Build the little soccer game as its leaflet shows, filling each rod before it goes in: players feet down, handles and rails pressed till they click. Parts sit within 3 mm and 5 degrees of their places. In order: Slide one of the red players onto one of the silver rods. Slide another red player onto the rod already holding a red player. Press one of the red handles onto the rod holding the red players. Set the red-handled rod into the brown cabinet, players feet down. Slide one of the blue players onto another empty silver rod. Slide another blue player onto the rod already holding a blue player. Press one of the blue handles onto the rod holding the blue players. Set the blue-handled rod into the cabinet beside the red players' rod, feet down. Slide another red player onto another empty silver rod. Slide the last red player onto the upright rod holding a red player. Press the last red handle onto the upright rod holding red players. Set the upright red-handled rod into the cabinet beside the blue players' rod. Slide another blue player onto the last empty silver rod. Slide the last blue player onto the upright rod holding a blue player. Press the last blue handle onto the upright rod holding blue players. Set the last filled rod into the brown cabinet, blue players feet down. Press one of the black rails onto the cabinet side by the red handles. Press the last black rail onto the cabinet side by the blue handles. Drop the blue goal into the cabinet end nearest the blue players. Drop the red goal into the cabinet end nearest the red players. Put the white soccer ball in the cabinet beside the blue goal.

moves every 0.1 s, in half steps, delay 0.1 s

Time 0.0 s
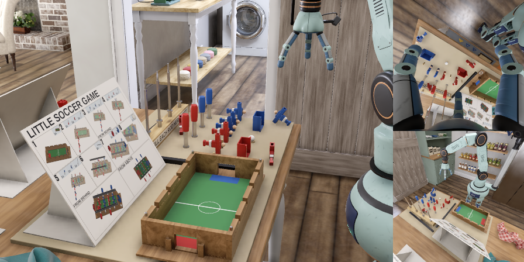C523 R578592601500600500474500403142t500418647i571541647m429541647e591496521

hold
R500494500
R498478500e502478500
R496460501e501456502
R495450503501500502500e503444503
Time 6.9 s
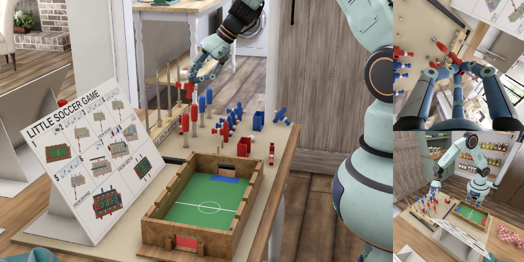C523 R490600602441581500422444527007t500493645i512506646m487506646e566501542

R433438543502496490500
R433444545505498489500t500504498
R433452545507500487500
R434462547509504488500
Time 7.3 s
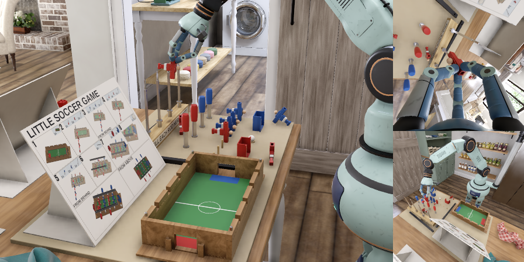C523 R476588612449586501416451524007t500492645i512506646m487506646e559508546

R439474544511508488500
R446484542511510488500
R459492531510508492500
R476498521507506498500
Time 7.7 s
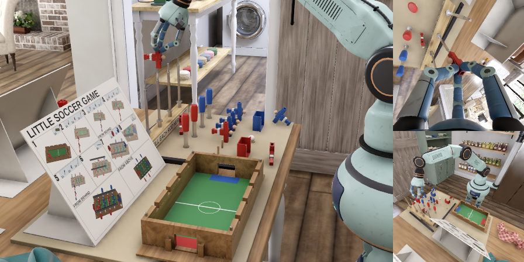C523 R466584620457590509414456525007t500492645i512506646m487506646e552518549

R489500510504504499500
R497500503
hold
hold
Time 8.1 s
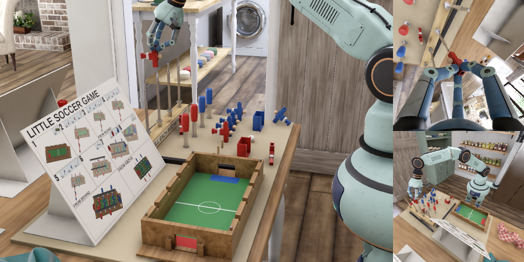C523 R464584622458590512414457526007t500492645i512506646m487506646e549522550

R505502497501500504500
R512506493502498507500
R512506495t500503499m513496494
R505508497502500500500
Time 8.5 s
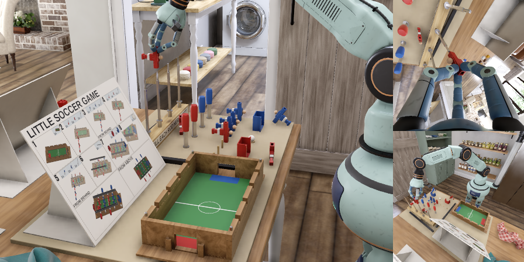C523 R465585621455589513415454525007t500492645i512506646m487506646e551519549

R500510500
R498512500
R500516500
R500516500
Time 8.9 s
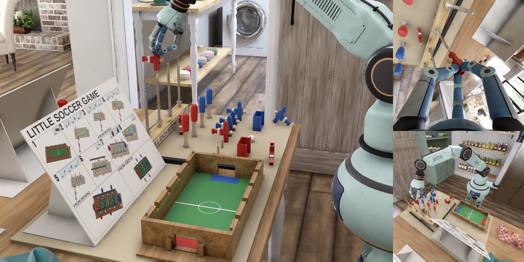C523 R465587621456589513415454525008t500492645i512506646m487506646e551518549

R500510500i487496494
hold
hold
R500500500m513496493
R500502500
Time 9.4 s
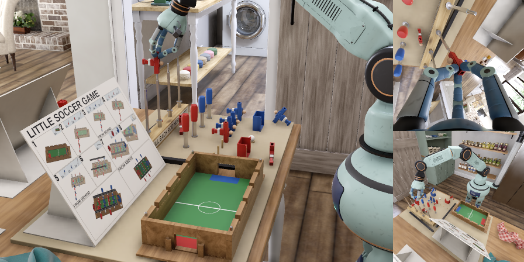C523 R465589621456589513415454525008t500492645i512506646m487506646e551519549

R500508500
R500518500
R500532500499502498500
R500546500
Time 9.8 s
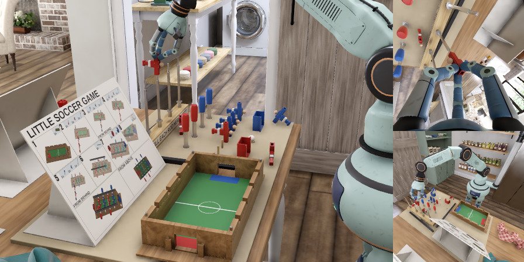C523 R465591621456589513415454525007t500492645i512506646m487506646e550519549

R498560501499500498500
R500568502499500498500
R500574500
R500576500
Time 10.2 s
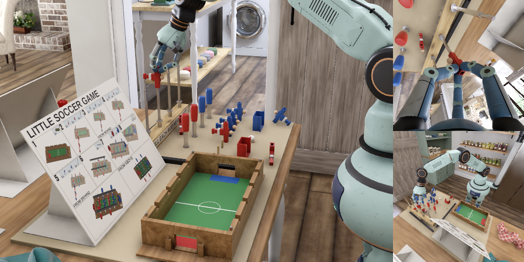C523 R465603621458590512414456526007t500492645i512506646m487506646e548524551

R500578500
R500576500
R500568500i487496493
R500560500
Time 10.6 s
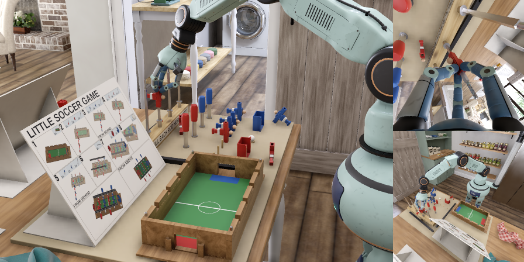C523 R465620621458590513414456526008t500492645i512506646m487506646e546531554

R500536500
R500520500t500502499i490497495m510497495
Rt500501500i497499499m503499499
Rt500499500i501501500m499500500
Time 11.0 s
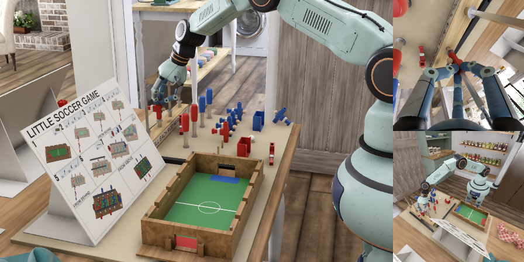C523 R465629621458590513414456526008t500492646i512506646m487506646e544536555

Rt500497500i503502500m497502500
Rt500495500i504502500m496503500
Rt500485501i511507500m490507500
Ri507506500m493506500
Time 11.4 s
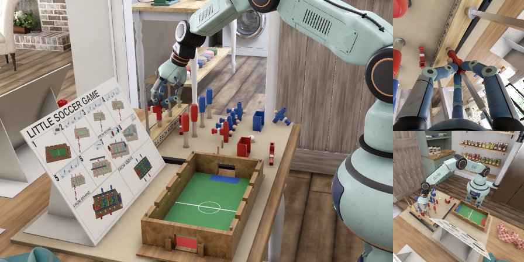C523 R465629621458590513414456526016t500488646i516507646m484508646e544536555

Ri504504500m496504500
Rt500496500
hold
hold
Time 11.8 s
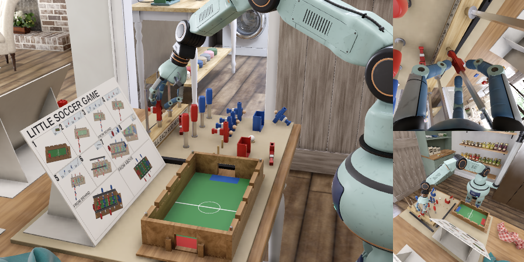C523 R465629621458590513414456526034t500475647i522512646m478513646e544536555

hold
R509496498
R520490493
R536482487503496497500
R555476479506488493500
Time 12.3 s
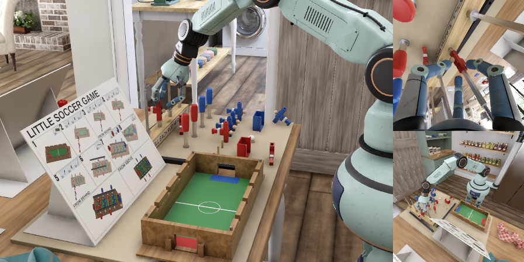C523 R468628620458590513414456526034t500475647i522512646m478513646e545533555

R572476469509476488500
R583480459515464483500
R586486454518456478500
R591490451519452476500
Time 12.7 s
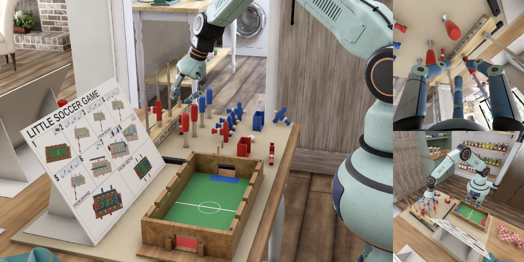C523 R486623612465593514406465499034t500475647i522512646m478513646e553515548

R592496447517450475500
R587500448514448477500
R586504445512446476500
R586506445510448476500
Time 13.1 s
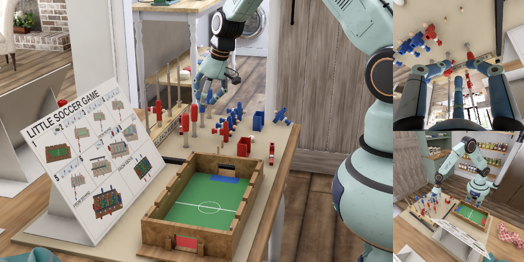C523 R505623601475596514410482460034t500475647i522512646m478513646e560504541

R587510444508446475500
R584512445508446477500
R586516445505446479500
R582520446503446480500
